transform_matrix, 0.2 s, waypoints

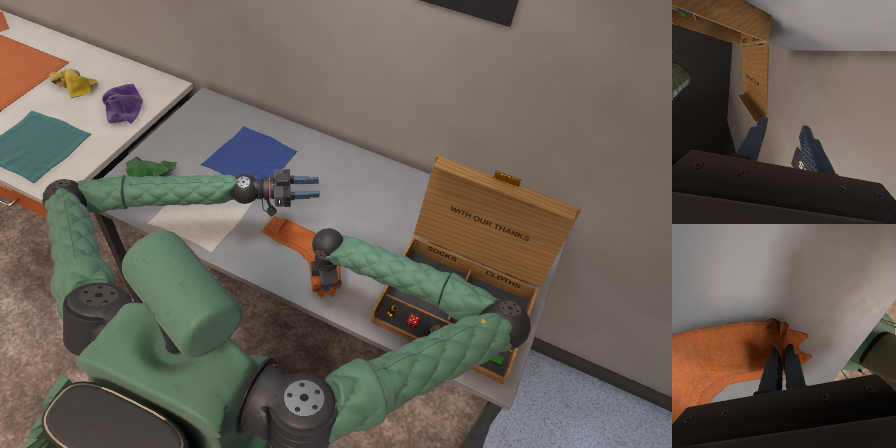R 584 -66 816, 1 1 -100, -83 -56 -2, 6. L 765 60 1013, 48 -88 -1, 88 48 -1, 45. Base. Camera -274 -430 2258, 59 23 -78, 41 -91 4
right matrix: 0.557 -0.830 0.013 0.584 -0.830 -0.557 0.015 -0.066 -0.005 -0.019 -1.000 0.816; gripper: 0.006
left matrix: -0.011 0.878 0.479 0.765 0.002 0.479 -0.878 0.060 -1.000 -0.009 -0.007 1.013; gripper: 0.045
base: 0.000 0.000 0.000

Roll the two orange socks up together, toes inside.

right matrix: 0.557 -0.830 0.009 0.585 -0.830 -0.557 0.011 -0.065 -0.004 -0.014 -1.000 0.819; gripper: 0.005
left matrix: -0.010 0.878 0.479 0.765 0.002 0.479 -0.878 0.059 -1.000 -0.008 -0.007 1.012; gripper: 0.048
